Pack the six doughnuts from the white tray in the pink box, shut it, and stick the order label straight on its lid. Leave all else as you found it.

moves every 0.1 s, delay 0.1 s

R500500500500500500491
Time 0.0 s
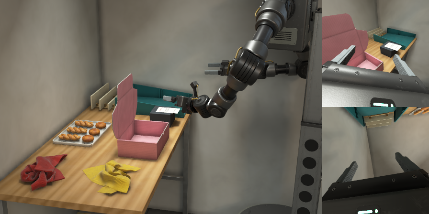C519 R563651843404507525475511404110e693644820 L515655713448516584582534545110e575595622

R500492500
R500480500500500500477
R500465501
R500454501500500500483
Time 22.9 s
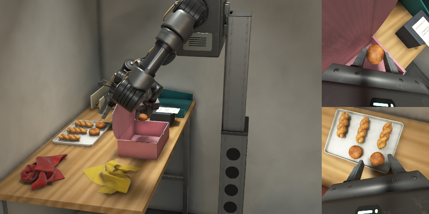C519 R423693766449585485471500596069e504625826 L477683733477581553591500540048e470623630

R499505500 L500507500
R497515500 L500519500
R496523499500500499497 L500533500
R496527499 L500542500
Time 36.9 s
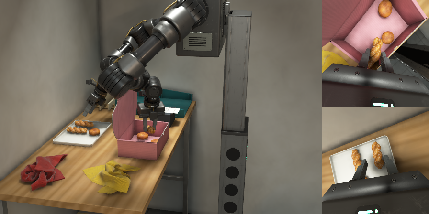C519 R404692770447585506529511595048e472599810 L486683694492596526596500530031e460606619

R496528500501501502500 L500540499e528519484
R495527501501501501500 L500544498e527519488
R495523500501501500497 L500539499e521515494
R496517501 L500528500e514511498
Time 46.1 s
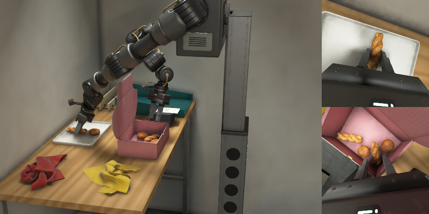C519 R491683726478596483437500578041e471602787 L396706749457588519521489597031e456609693

R500484519496500498500 L502482501
R498484535495501498500 L501469500
R497490547495501498506 L502462498500502499500
R495496554496500499500 L505467491497506495500
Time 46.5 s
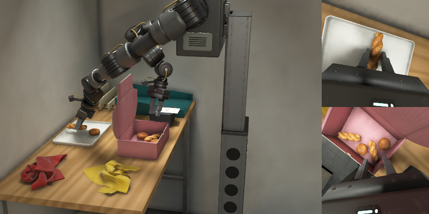C519 R491677735480596478438505578041e470598805 L396698749457588519521489597031e449604684

R492499556496500499511 L509478480494509490500
R488500554497501500500 L513486465492511487500
R483500552497501501505 L515487453492511486500
R476500548498501502500 L517489445492511487500
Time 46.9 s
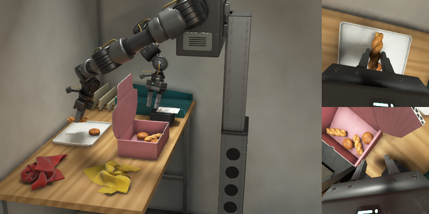C519 R487677758481595474439510579057e484595840 L400689739471594516532493594031e443598673

R470501545498501503506 L518490443493510489500
R462501538498502504500 L519492443494509490500
R455502529498503505506e514487520 L518493443494508491500
R448503514499503506500 L518493443494508491500
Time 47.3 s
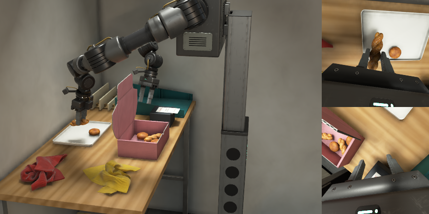C519 R473677775476593471440509580069e496590856 L407685717487599510544497590031e440593656

R445504500499503506500 L518494443495508491500
R445505486499504506500 L518494442496508492500
R448507478499504506500 L519494442496508493500
R452510471499504506500 L520494443496508494500
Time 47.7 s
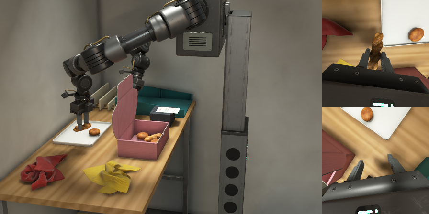C519 R451679774468590471444506582069e490591849 L414682694498600504553497585031e441590639

R455512468499504506500 L520494444497508495500
R459515465499504506500 L521494446498508496500e513487455
R461517463499504507500 L522495446499509497500
R464518461499504507500 L524496448500510499500
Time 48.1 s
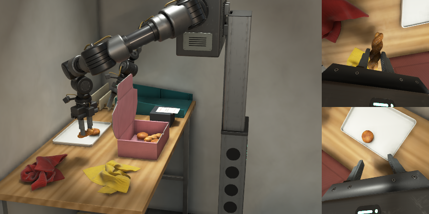C519 R433685761459587472448503585069e482598833 L422679671504600500563497578031e447585620

R467518461499504506500 L526496449501511500500
R473515466499504505500 L531496453503512502500
R482512475499503504500 L535497459505513504500
R491507486 L541498471508513506500
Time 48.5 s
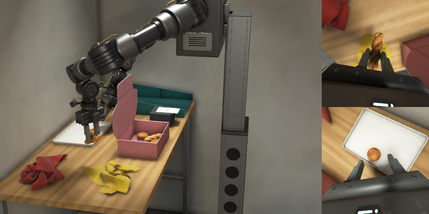C519 R420691747451583473452501588069e478605817 L434678651503600503574496567031e460581599

L545498485510513508500
L548498502511513509500
L548499517511512509500
L544499531511511509500
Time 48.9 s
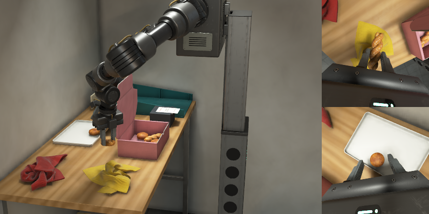C519 R418693745450582473453500588069e478605815 L452677647493598516586497551031e477578584

L538500540511509508500
L531500549511507507500e504517504
L525500554510506505500
L518500557508504504500
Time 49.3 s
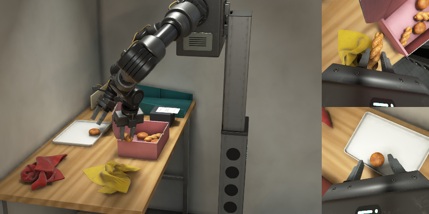C519 R419693745450582473453500588069e478605816 L467677664486594532592500540031e480584585

L513500558507503503500
L508501558507503503500
L505502558507502503500
L503504558507502502500
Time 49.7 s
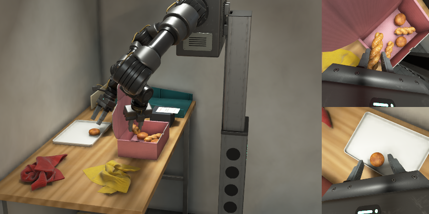C519 R418693745450582473453500588069e478605816 L471678687483589542593501536031e474599597

L502506556507502502500e488532537
Re498497500 L500509545507502502500
L500511531506502502500
L499508515504502501500
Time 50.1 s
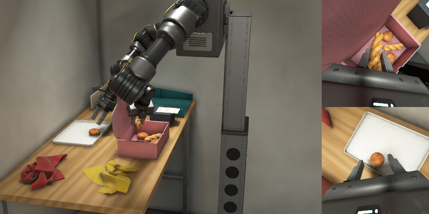C519 R418693745450582473453500588069e477605815 L472681708482585550594500534031e472610608

hold
hold
hold
hold
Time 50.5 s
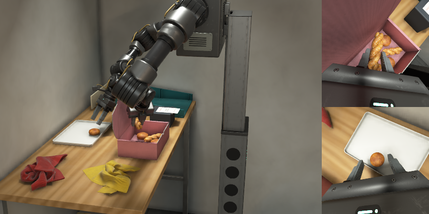C519 R419693745450582473453500588069e477605815 L472682710482583553595500532031e472611609

R499510500500503500500 L501513501
R497520498500506500497 L501527501
R496527497500507500500 L501540500
R495526497500505500500 L500543499
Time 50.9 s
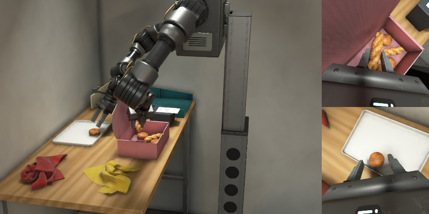C519 R418698745449582475457500590067e479609810 L472689711482583553595500532031e476615611

R496522498500503500497 L500538499
R497516499 L500528500
R499508500500500501497 L500518500
R500503500 L501512500499499500510
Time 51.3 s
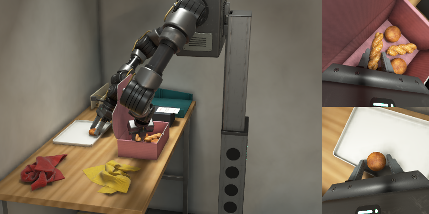C519 R416706744448582477461501592060e480613805 L472704710482583553595500532031e479620614

R500500500500500500497 L500506500
L500503500500500500500
R500500500500500500497 L500500500
L501498500
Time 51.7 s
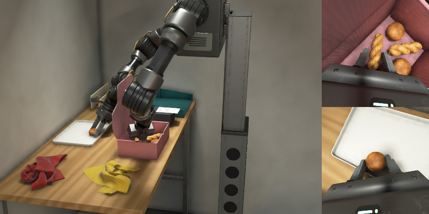C519 R416707744448582477461500592055e480613804 L472706710482583552595500532041e480621614

L500489500
L500477500
R500500500500500500497 L499465500
R500500500500500500496 L500458500
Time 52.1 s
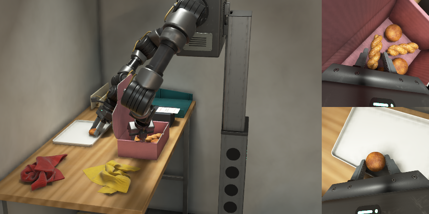C519 R416707744448582477461500592053e481613805 L472700710482583552595500533041e478618612

L500456500e485481492
L500459500e484482495
L500475500e489488498
hold
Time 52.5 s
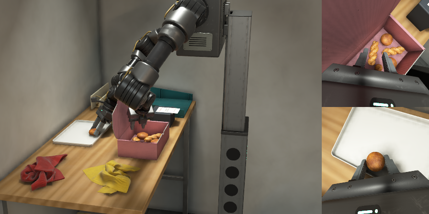C519 R416707744448582477461500592051e481613805 L472683710482583552595500533041e473611609

hold
L500500500
hold
hold
hold
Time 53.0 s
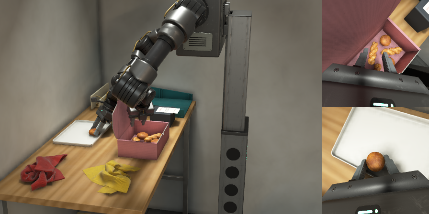C519 R416707744448582477461500592051e481613804 L472682710482583552595500532041e472611609

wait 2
R501492500 L499490492
R501483500 L498481481499500500500
R501470501501500500500 L496480464
R504463501501499499500 L495485451499501499500
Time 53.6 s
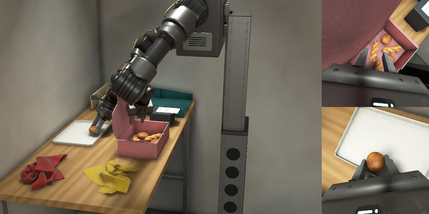C519 R417701744448582477460500592051e479610808 L471677703482584552595500532041e473605602

R508464506502495495500 L494486443
R515473513502490491500 L494485444
R524480524503487488500 L494485445499500500500
R532483533503486488500 L493484445
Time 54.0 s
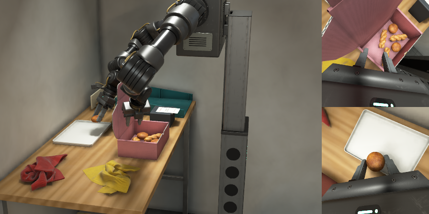C519 R422688749459588475450502587051e476601819 L469671680483584551595500532041e482587585

R538486538503488489500 L492484445
R542488538502490491500 L491485445
R545489536502491493500 L491486444500499500500
R547490533501493495500 L492487445501499500500
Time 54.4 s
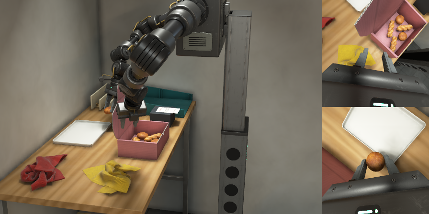C519 R438683763474593473438506579051e480593835 L465664657483585551595500532041e494569573

R548492529500495497500 L494489455
R550494525500497500500 L496491468501500501500
R552495518499499503500 L498495484
R553495510498501505500e535506530 L499498494
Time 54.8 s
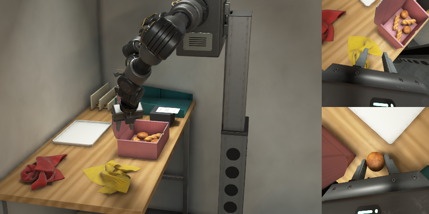C519 R459680773475593472435506576051e492592850 L463661643482584552595500532041e501558570

R551496496497503507500e534514521
R548496483497503508500
R540497469497503509500
R531498458496503509500
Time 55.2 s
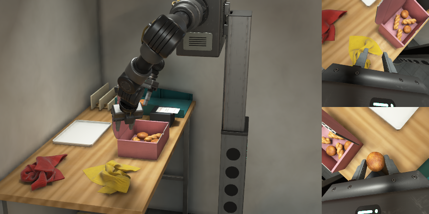C519 R478678768464588469437502578051e505601855 L463661643482584552595500532041e501558570

R520499450497503507500
R510499447497503506500
R502499444498502505500e499539456
R497500445498501504500e490531452
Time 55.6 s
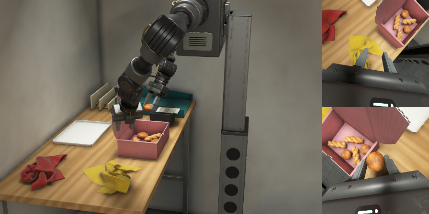C519 R484678747455583468441499580051e510619841 L463661643482584552595500532041e501558570

R491499444e484524450
R489499444499500502500e488521449
R486499445499499502500e493520449
R486501445e497518449
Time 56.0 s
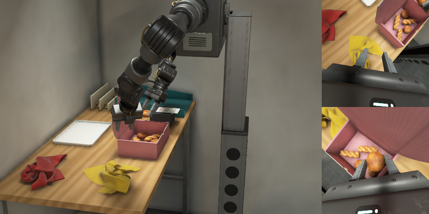C519 R479678724453581466440499580051e505629820 L463661643482584552595500533041e501558570

R484501447499499501500e498515450
R484502447499499501500e497511450
R482504447499498501500
R483506449499498500500
